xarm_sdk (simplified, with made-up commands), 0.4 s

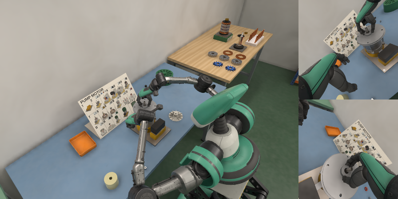R 594 45 219, -2 0 -100, 85 53 -2, 30, tips 15 25 124, 24 71 125, 6 70 125, -10 43 56, -22 42 51. L 468 242 259, -1 -1 -100, -99 17 1, 75, tips 15 -2 124, 23 -92 125, 6 -91 125, -10 -41 66, -21 -39 59. Base. Camera -33 683 1056, 51 -55 -66, -75 -66 -3
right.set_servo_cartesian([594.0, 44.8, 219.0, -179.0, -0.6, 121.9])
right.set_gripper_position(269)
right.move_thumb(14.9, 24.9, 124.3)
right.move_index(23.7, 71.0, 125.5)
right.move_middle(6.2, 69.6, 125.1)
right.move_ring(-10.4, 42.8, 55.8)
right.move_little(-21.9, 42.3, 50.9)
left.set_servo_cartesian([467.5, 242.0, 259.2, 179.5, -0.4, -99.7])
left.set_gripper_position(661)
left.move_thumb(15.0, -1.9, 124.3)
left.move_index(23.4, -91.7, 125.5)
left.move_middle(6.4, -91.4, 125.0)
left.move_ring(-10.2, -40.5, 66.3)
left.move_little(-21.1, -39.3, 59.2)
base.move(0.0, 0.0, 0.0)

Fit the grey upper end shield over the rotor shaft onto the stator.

right.set_servo_cartesian([593.5, 44.5, 221.7, -179.5, -1.1, 123.4])
right.set_gripper_position(140)
right.move_thumb(19.8, 66.8, 105.3)
right.move_index(21.3, 47.1, 117.5)
right.move_middle(5.1, 49.4, 116.7)
right.move_ring(-10.6, 43.1, 55.6)
right.move_little(-21.3, 41.5, 51.2)
left.set_servo_cartesian([466.6, 241.6, 260.3, 179.6, -0.4, -99.8])
left.set_gripper_position(663)
left.move_thumb(15.2, -1.2, 124.2)
left.move_index(23.4, -92.2, 125.2)
left.move_middle(6.5, -91.7, 125.3)
left.move_ring(-10.3, -40.7, 65.6)
left.move_little(-20.8, -39.3, 59.2)
base.move(-0.1, 0.0, 0.0)
